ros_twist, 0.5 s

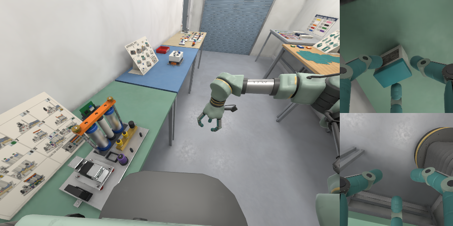R 487 -175 974, 0 0 -100, -89 45 0, 47, tips 0 -31 146, 28 16 146, -27 16 146. L -40 818 929, 0 0 -100, 100 -2 0, 47, tips 0 31 147, 27 -16 147, -28 -16 147. Base. Camera 104 7 1443, 70 4 -72, 5 -100 0

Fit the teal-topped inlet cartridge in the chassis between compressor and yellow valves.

right_twist: {linear: {x: 0.000, y: 0.000, z: 0.000}, angular: {x: 0.00, y: 0.00, z: 0.00}}
right_gripper: {position: 0.047}
right_thumb: {thumb_x: 0.000, thumb_y: 0.000, thumb_z: 0.000}
right_index: {index_x: 0.000, index_y: 0.000, index_z: 0.000}
right_middle: {middle_x: 0.000, middle_y: 0.000, middle_z: 0.000}
left_twist: {linear: {x: 0.000, y: 0.000, z: -0.003}, angular: {x: -0.01, y: 0.00, z: 0.00}}
left_gripper: {position: 0.019}
left_thumb: {thumb_x: 0.000, thumb_y: -0.019, thumb_z: 0.000}
left_index: {index_x: -0.018, index_y: 0.011, index_z: 0.000}
left_middle: {middle_x: 0.018, middle_y: 0.011, middle_z: 0.000}
cmd_vel: {linear: {x: 0.000, y: 0.000}, angular: {z: 0.000}}
